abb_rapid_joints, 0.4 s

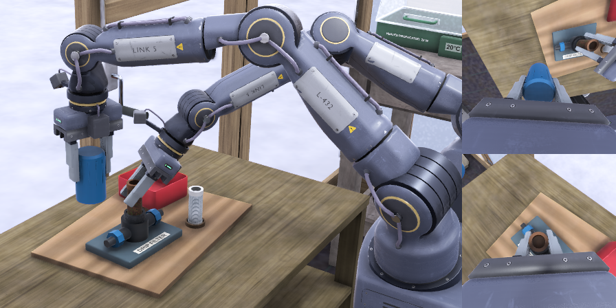R joints -18 75 23 59 131 -27 7, 642 194 125, 41 47 -78, 75 -66 0, 31. L joints -8 50 -39 50 10 80 141, 610 347 249, 0 0 -100, -34 -94 0, 53. Torso joints 537. Base. Camera -222 1300 837, 45 -79 -40, -86 -51 4
T_ROB_R: MoveAbsJ [-18.4,74.7,22.7,59.0,131.0,-27.4,6.8], vmax, fine, tool0;
T_ROB_R: g_MoveTo 30.9;
T_ROB_L: MoveAbsJ [-7.6,49.6,-38.9,50.3,9.9,80.4,141.0], vmax, fine, tool0;
T_ROB_L: g_MoveTo 53.0;
Set_torso [537.0];
Set_base [0.0,0.0,0.0];

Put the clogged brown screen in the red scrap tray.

T_ROB_R: MoveAbsJ [-18.6,72.8,24.0,59.0,131.4,-29.6,6.4], vmax, fine, tool0;
T_ROB_R: g_MoveTo 27.1;
T_ROB_L: MoveAbsJ [-7.9,49.2,-39.0,51.0,9.8,80.1,141.0], vmax, fine, tool0;
T_ROB_L: g_MoveTo 47.2;
Set_base [-0.1,-0.1,0.0];
